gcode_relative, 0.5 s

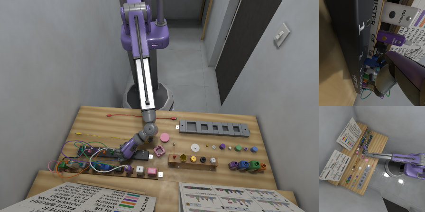R 836 -152 51, -19 -87 -46, 97 -25 6, 0, tips 17 34 105, 19 60 104, 7 32 70, -8 29 64, -17 31 57. Base. Camera 1110 69 891, -55 3 -83, 9 100 -2

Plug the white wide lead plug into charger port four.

G91 G1 X0.3 Y1.0 Z-4.6 A0.1 B1.2 C-0.7 S0.3
